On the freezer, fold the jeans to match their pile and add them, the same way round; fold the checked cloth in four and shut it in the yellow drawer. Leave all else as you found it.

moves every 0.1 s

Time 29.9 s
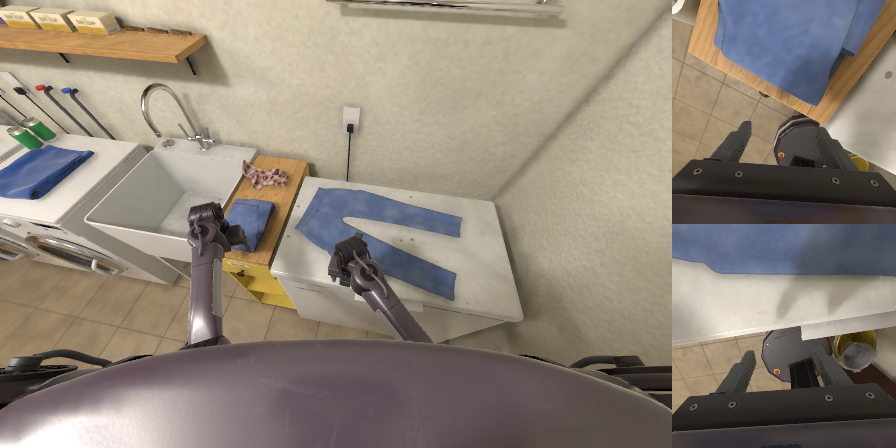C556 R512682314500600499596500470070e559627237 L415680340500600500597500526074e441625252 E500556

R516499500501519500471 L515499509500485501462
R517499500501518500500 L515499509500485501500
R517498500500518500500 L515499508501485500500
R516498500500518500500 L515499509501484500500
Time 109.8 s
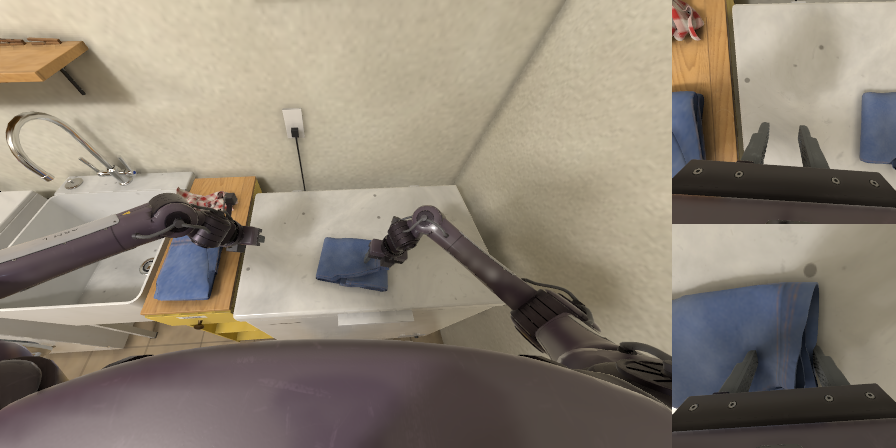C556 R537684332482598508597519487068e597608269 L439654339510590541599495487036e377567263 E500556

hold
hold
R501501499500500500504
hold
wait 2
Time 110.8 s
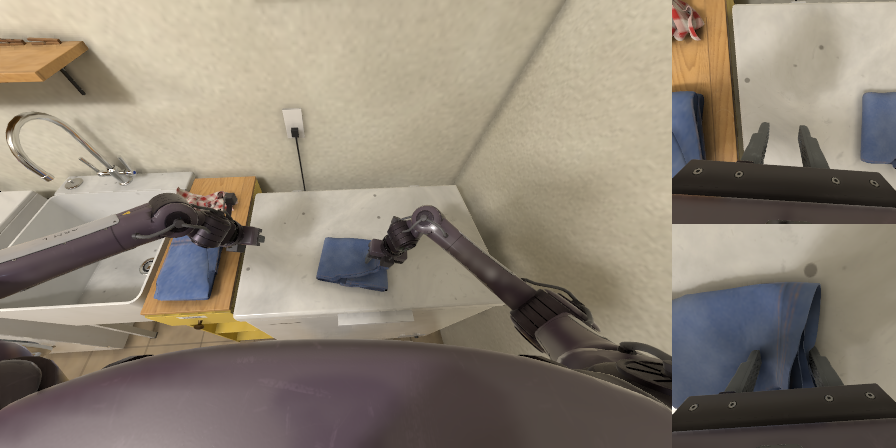C556 R537684332483598508597518487059e597608269 L439654339510590541599495487036e377567263 E500556

hold
hold
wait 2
R499502499500500502493
R496501500501500504500
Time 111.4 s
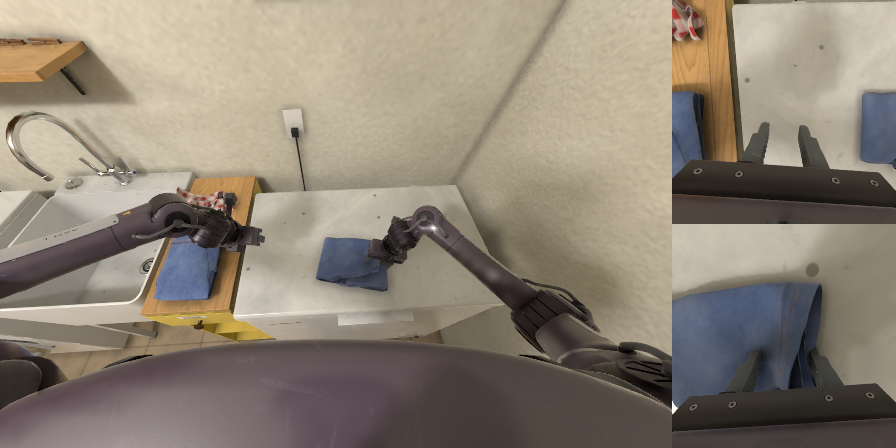C556 R536684332481598508597520487058e597608269 L439654339510590541599495487036e377567263 E500556

R497501499501500503500
hold
hold
R500501499500500500494
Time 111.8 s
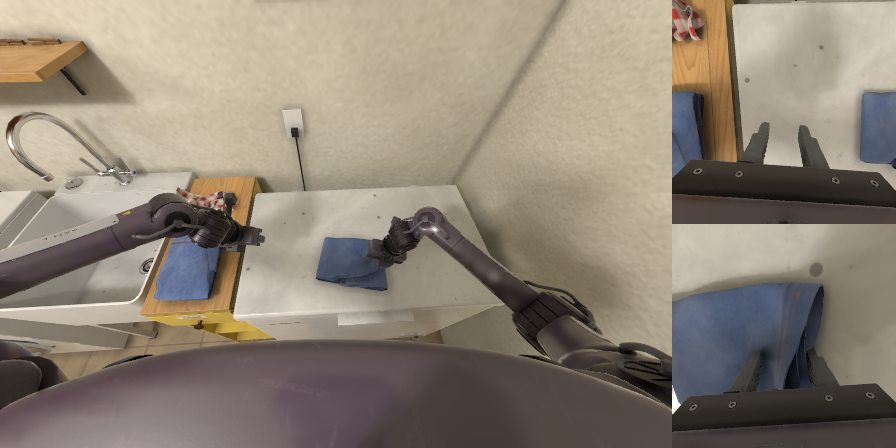C556 R535684332479597509597522487047e597608268 L439654339510590541599495487036e377567263 E500556

hold
hold
hold
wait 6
R498502498500500504493
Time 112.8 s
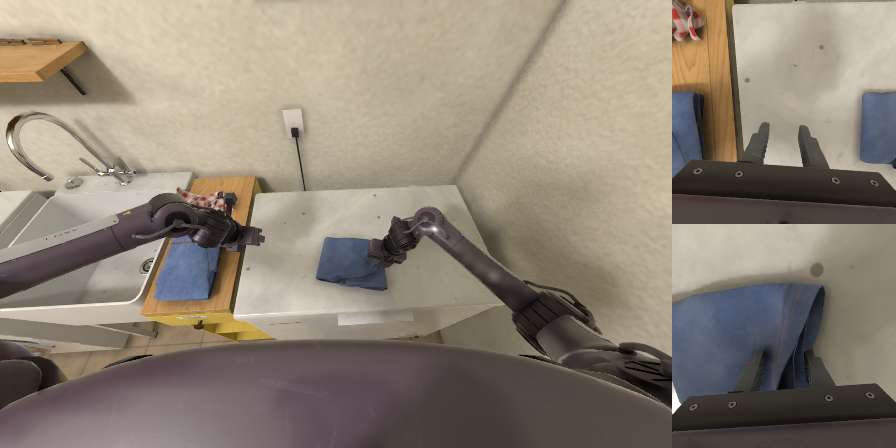C556 R535684332479597509597522487047e597608268 L439654339510590541599495487036e377567263 E500556

R496502499500500507500
R497501499501500505500
R498501499501500502504
R498502499500499501504
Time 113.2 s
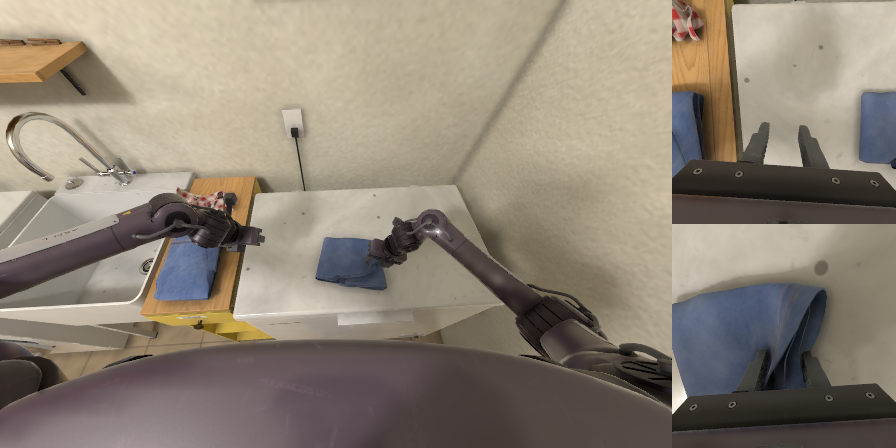C556 R534684332472596509595529487041e598609267 L439654339510590541599495487036e377567263 E500556

R499502499500500501504
R500501499500500500504
R500501498
R500502498500500500497
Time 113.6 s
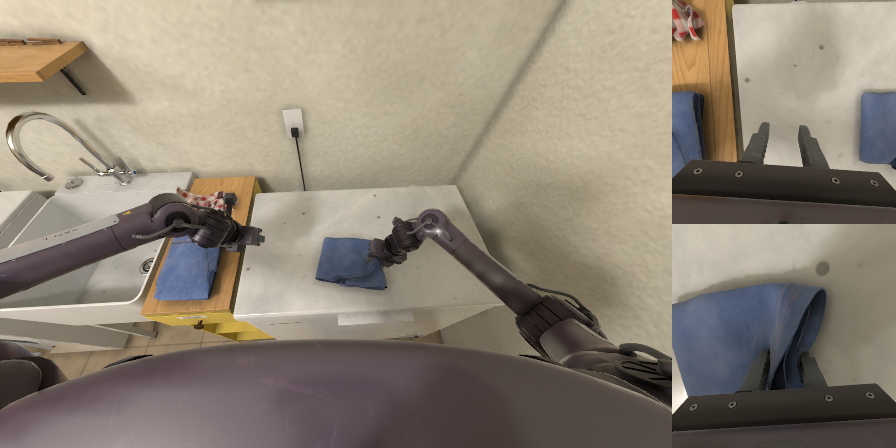C556 R534684332472596509595529488036e598609267 L439654339510590541599495487036e377567263 E500556

hold
hold
R500501498500500500508
hold
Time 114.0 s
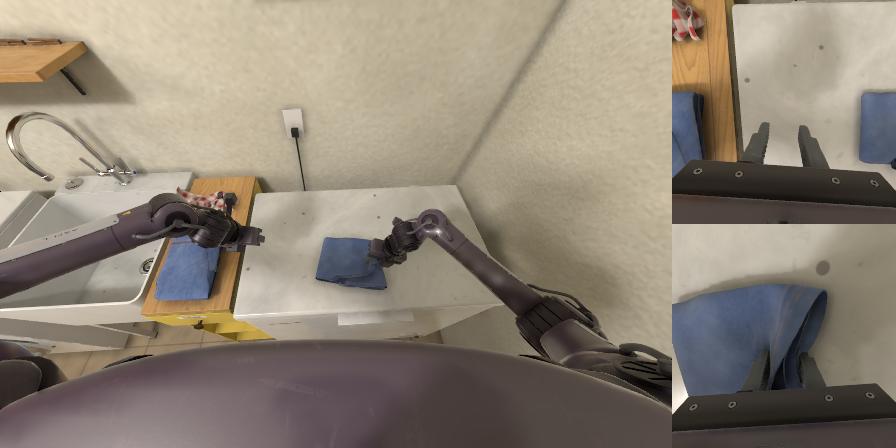C556 R534684332472596509595529487034e598609266 L439654339510590541599495487036e377567263 E500556

hold
hold
hold
R500499499
hold
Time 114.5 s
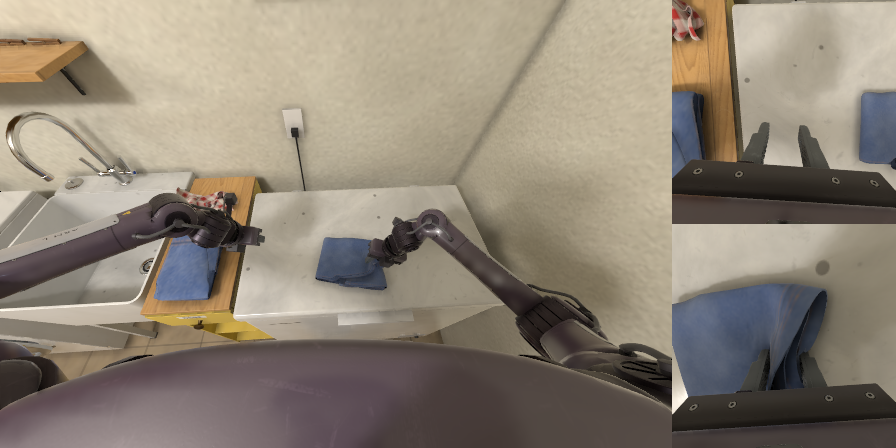C556 R534684332472596509595529487035e598609266 L439654339510590541599495487036e377567263 E500556

hold
hold
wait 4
R498502499501500505492
R495503499501500510500
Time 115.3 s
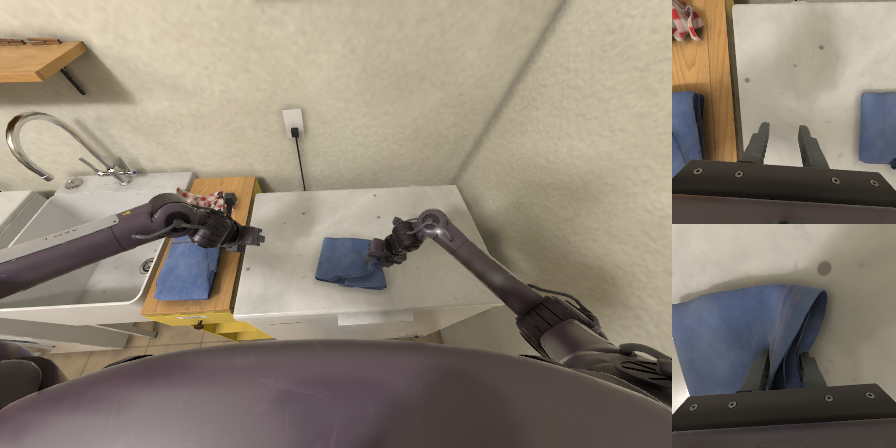C556 R533684332469595510594532488035e599609266 L439654339510590541599495487036e377567263 E500556

R496502498501500510500
R497502499501500508500
R496502499501500505500
R498502499501500502492
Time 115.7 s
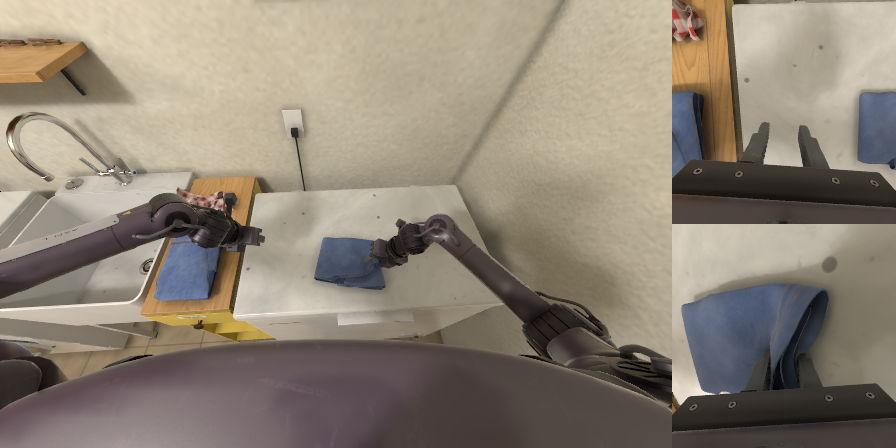C556 R532684333459591511590542488028e600609263 L439654339510590541599495487036e377567264 E500556

hold
R500502498500500500492
hold
hold
hold
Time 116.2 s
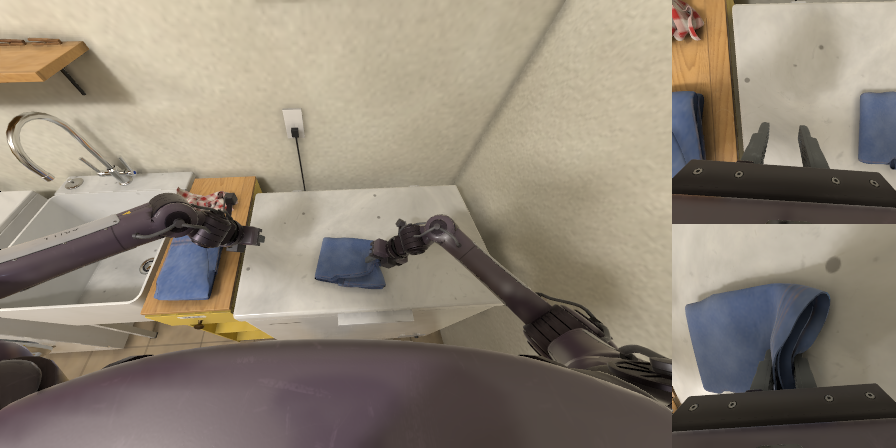C556 R531684333459590511590543488020e600609263 L439654339510590541599495487036e377567263 E500556

R501503498500499500492
hold
R501504498
hold
R501504498499500500492
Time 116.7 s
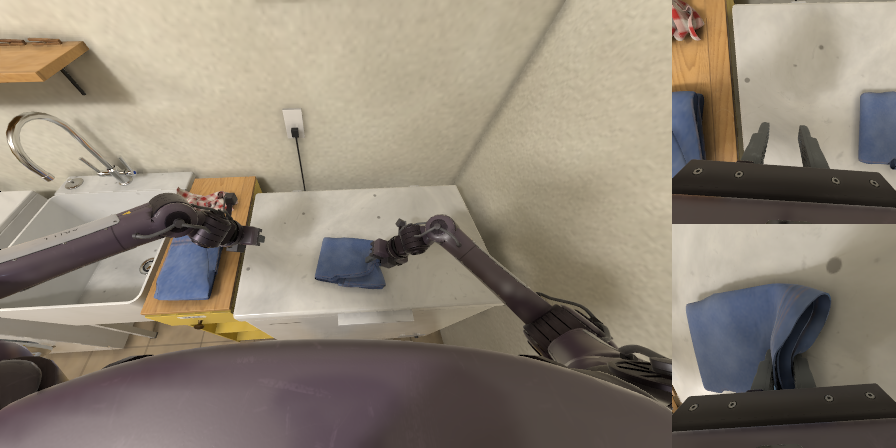C556 R532683333458590511590543489019e600609263 L439654339510590541599495487036e377567264 E500556

R501502498
R501498498500500501500
R501493498
R500487498500500502500
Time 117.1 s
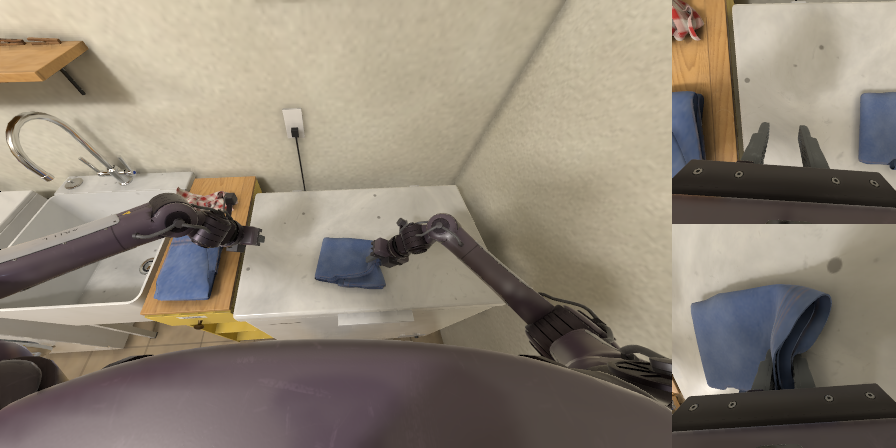C556 R532681332457590511589544488018e601609262 L439654339510591541599495487036e377567263 E500556

R500482499
R498480499
R496480500501500501500
R495481500
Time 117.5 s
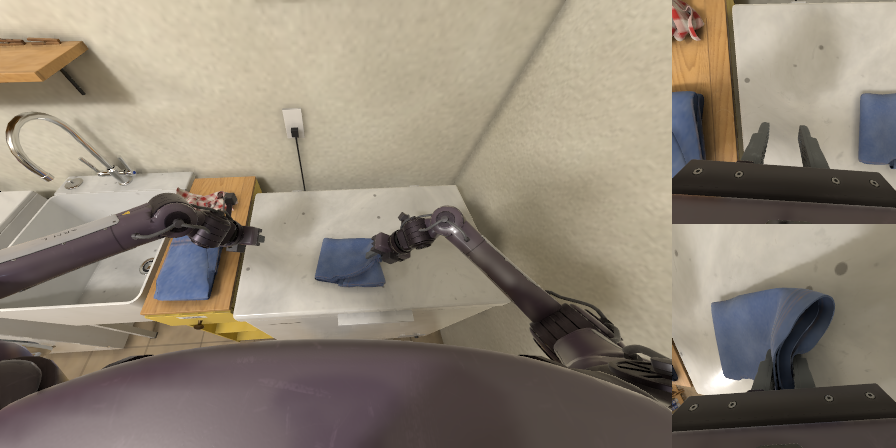C556 R530673332456589511588545489018e602607262 L439654338510590541599495487036e377567263 E500556

R495482500
R496486500
R498490499
hold
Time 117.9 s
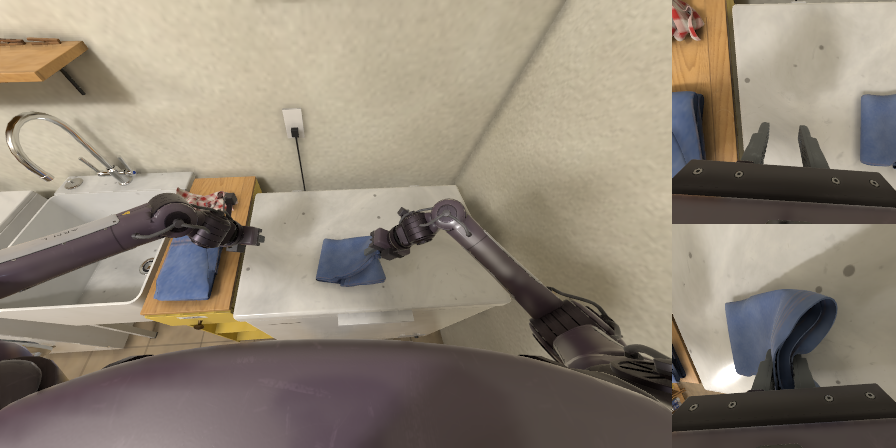C556 R529668332456589511588545489018e602607264 L439654338510590541599495487036e377567263 E500556

hold
hold
hold
R500499499
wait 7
R501498499 L501498499
R501492499e499493503 L501493499e501494502
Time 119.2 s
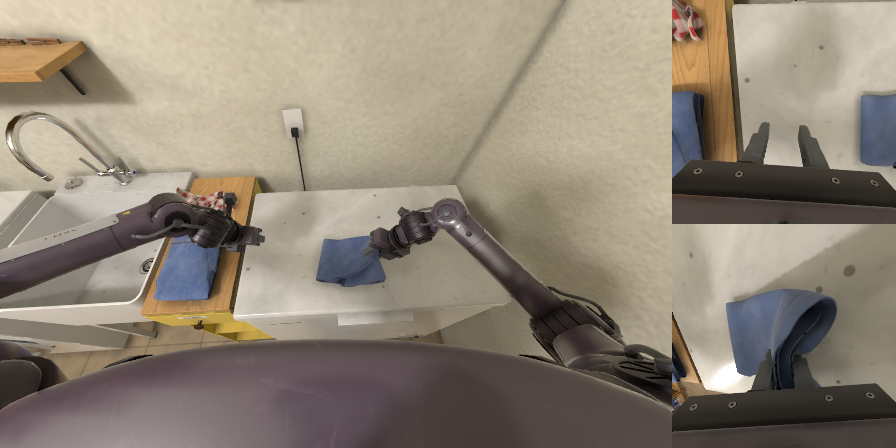C556 R529668332456589511588545489018e602607264 L439654338510591541599495487036e377568263 E500556

R501484499e499484503 L500484499e501486502
R501477499e499479503 L500477499e501480501
R500475498e499478503 L501475498e501479502
R500476499e499479503 L501476499e501480502
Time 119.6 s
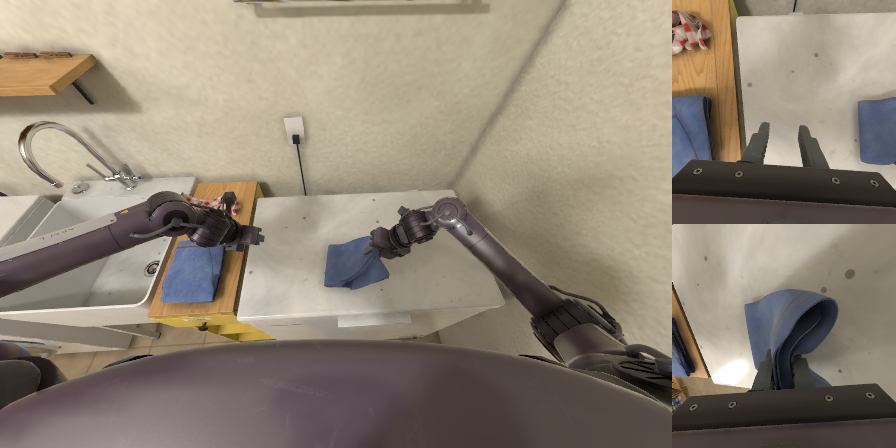C556 R528667332456589511588545489018e602607264 L439652338510590541599495487036e377568263 E500556

R501480499e498480502 L500481499e501482502
R501488499e498485501 L500489499e502486502
hold
R500499499500500501500
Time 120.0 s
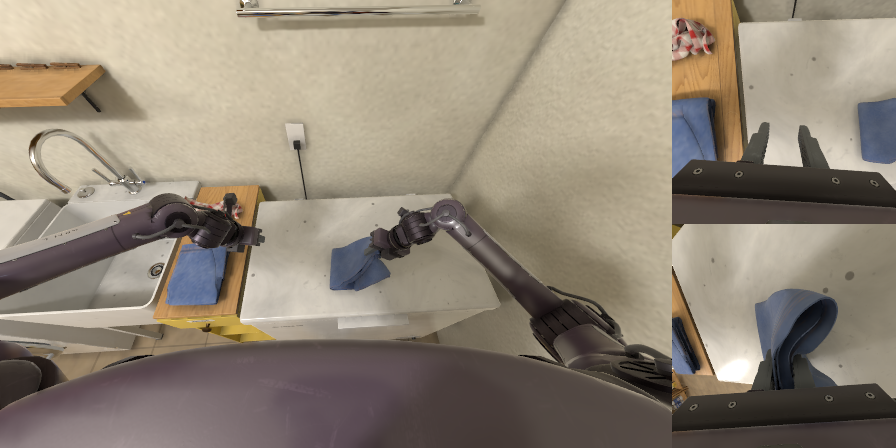C556 R529668333456589511588545489018e602606264 L439654339510590541599495487036e377567263 E500556

hold
hold
hold
hold
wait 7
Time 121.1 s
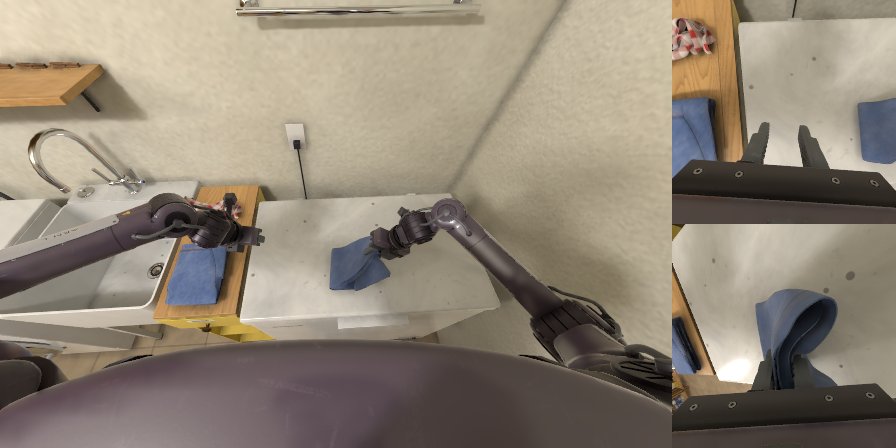C556 R529668333455589511588546489018e602606264 L439654338510590541599495487036e377567263 E500556

R496494500500497498500
R491489502500493497500e493494521
R487484503501490495500e492488530
R485482502501488493500e490485534
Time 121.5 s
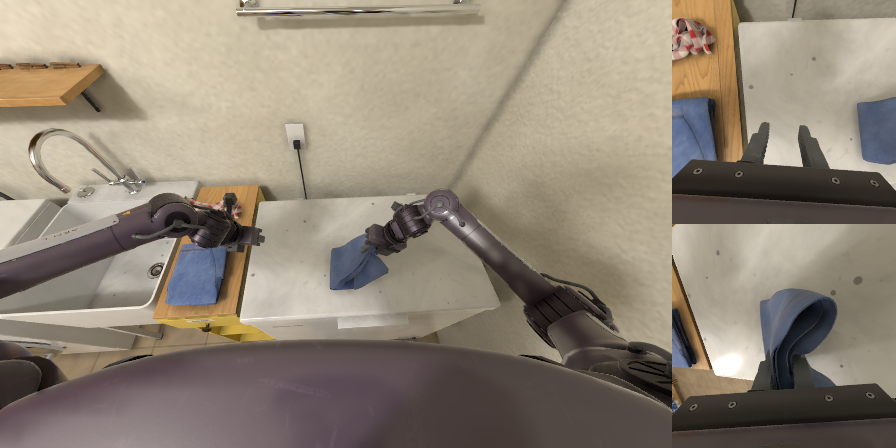C556 R525664334459591508591541497018e600604271 L439654338510590541599495487036e377567263 E500556

R485480499501487493500e488483534
R487480497501487493500e488482532
R490482495501487494500e489482528
R491484494501486495500e492479525
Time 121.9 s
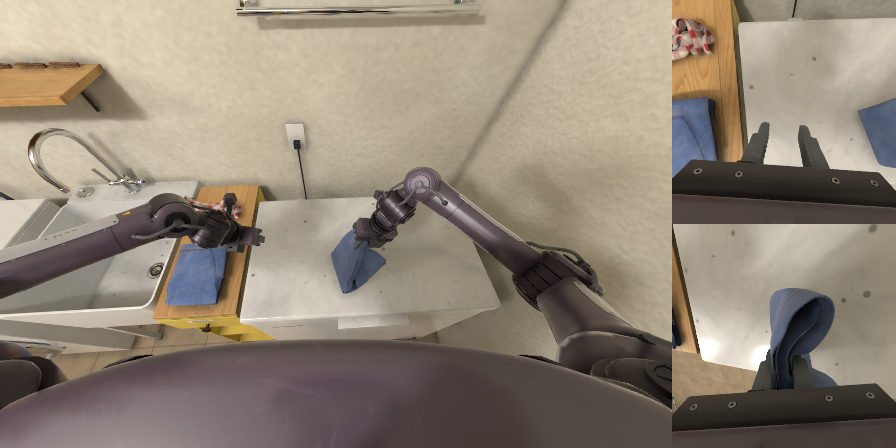C556 R519656333468595502594531516018e596597284 L439654338510591541599495487036e377567263 E500556

R494486494502486496500e496478522
R497488493503486497500e498480517
R498489491503485497492e499481514
R498489491503485497500e497481514
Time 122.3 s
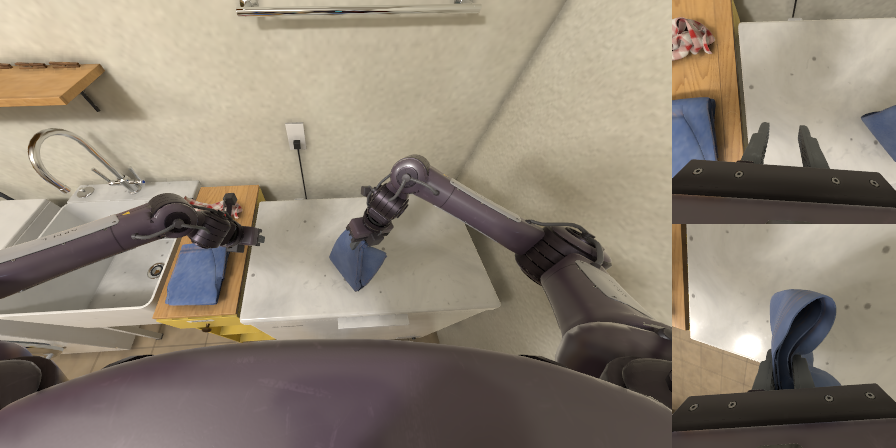C556 R517652330474597500590524537017e596588291 L439654338510590541599495487036e377567263 E500556

R498489490502485497500e497481513
R498489489502485497500e497482512
R498490488502486497500e497483511
R499490488502486497500e497483510
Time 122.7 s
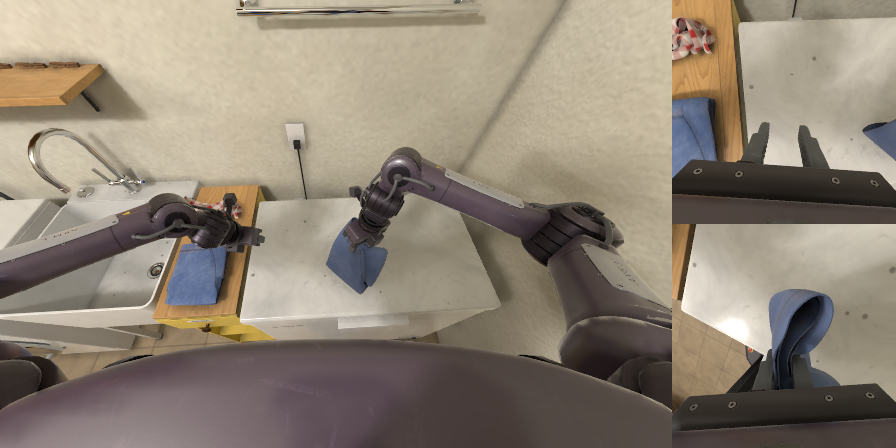C556 R515647326479598498580518557016e595580296 L439654338510591541599495487036e377567263 E500556

R499490489503485497500e496483509
R499491488503485497500e495484509
R498492489503485497500e495484509
R498493490502486497500e495482509
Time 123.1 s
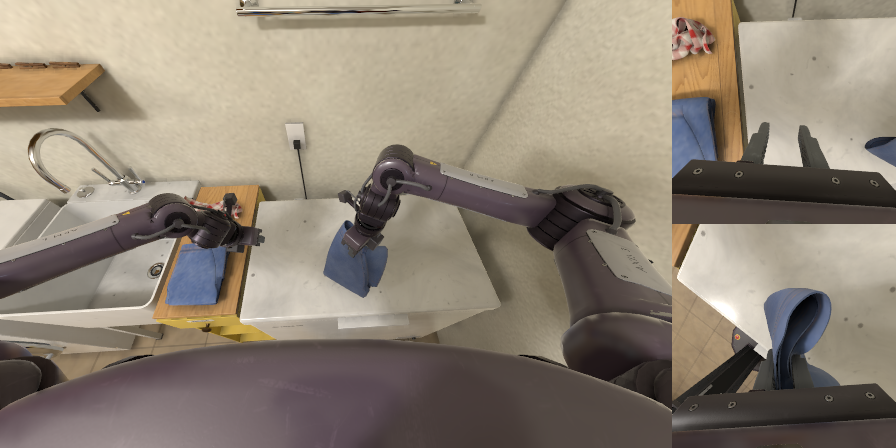C556 R514644322484599498566512574016e594573300 L439654338510591541599495487036e377567263 E500556

R498494490502486497500e493481509
R498494490503485497500e494481508
R498494490503485497500e493480508
R499494490503485497500e491480508
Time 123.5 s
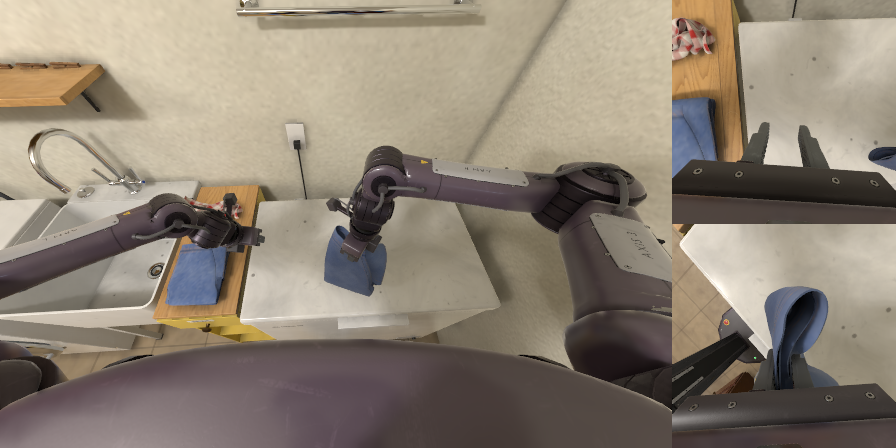C556 R513642318490599500548505587016e591564303 L439654338510590541599495487036e377567263 E500556

R499494490503486497500e492480507
R498494489503486497500e491480506
R498494489503486497500e490480506
R499495489503485497500e489479506
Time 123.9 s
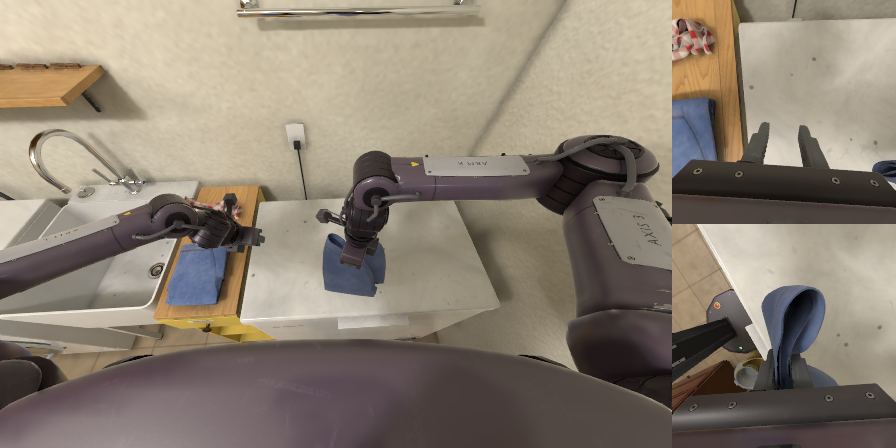C556 R512640314494600503528499596015e587556306 L439654338510590541599495487036e377567263 E500556

R499496488503485497500e488479505
R498495488503485497492e487479504
R498495488503485497500e486478504
R499496488502486497500e486480503
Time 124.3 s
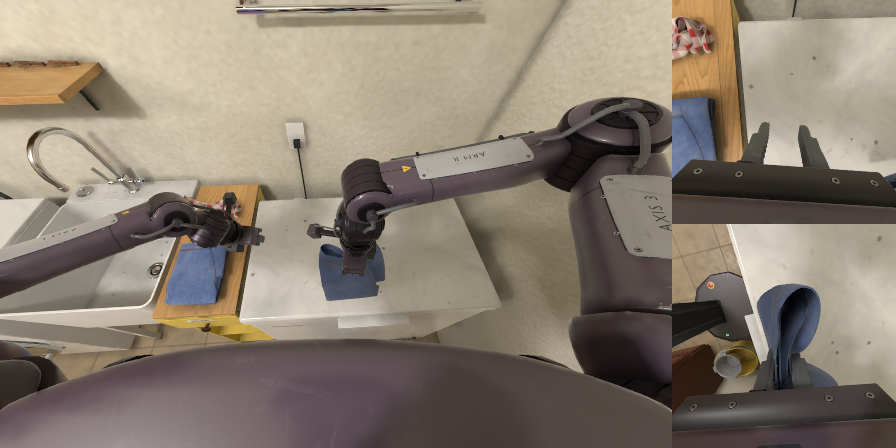C556 R511638309498600506506494600015e582546308 L439654338510591541599495487036e377567263 E500556

R499496491502489498500e488481502
R500498493501493498500e491488501
R500497496501496499500e494492500
hold
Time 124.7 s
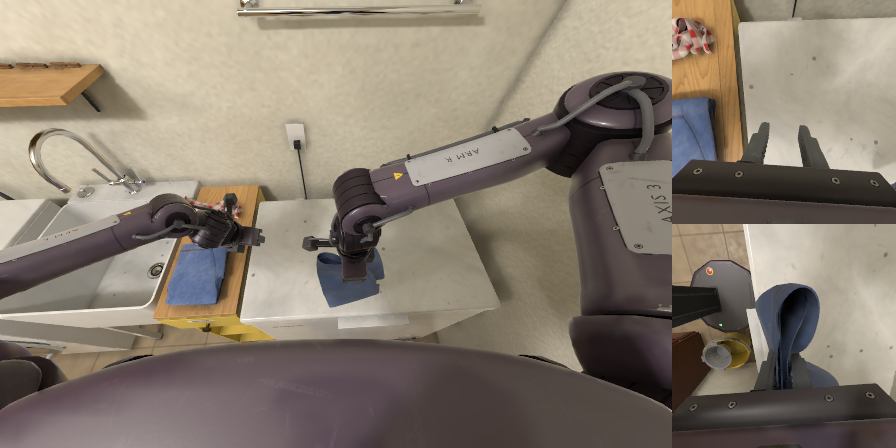C556 R510638307500600508494492599014e578540309 L440654338510591541599495487036e377567263 E500556

hold
hold
hold
R501499499
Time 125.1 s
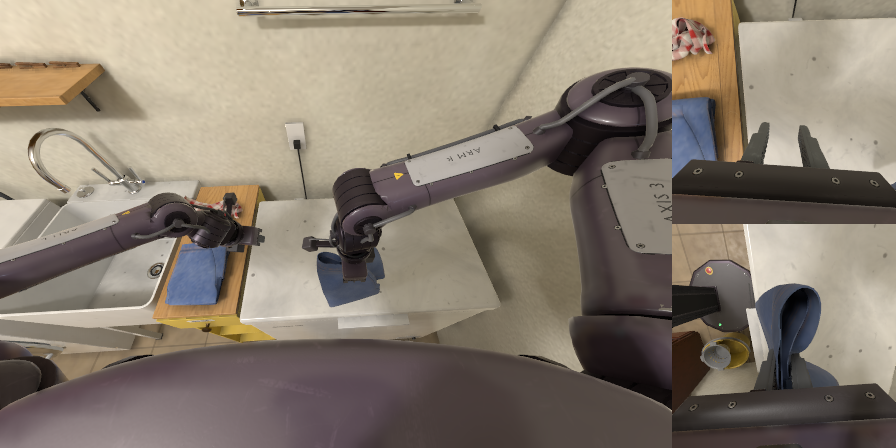C556 R510638307500600509494491599014e577540309 L439654338510590541599495487036e377567263 E500556

hold
hold
hold
hold
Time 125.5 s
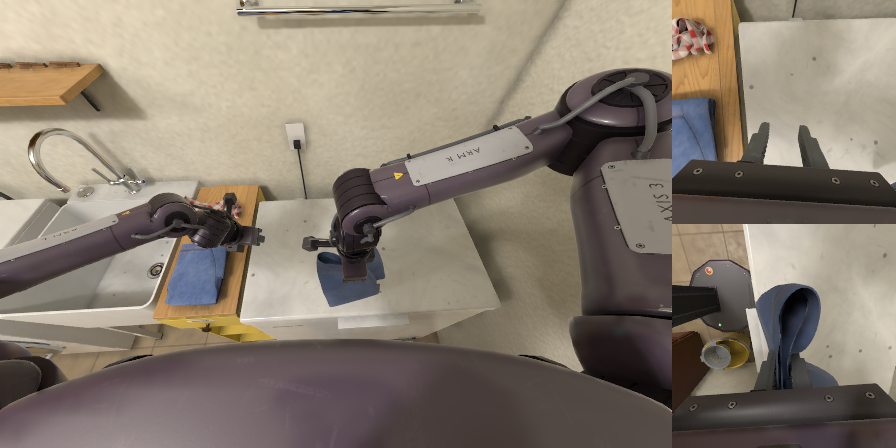C556 R510638307500600509494491599014e577540309 L439654338510590541599495487036e377567263 E500556

hold
R502499498
hold
hold
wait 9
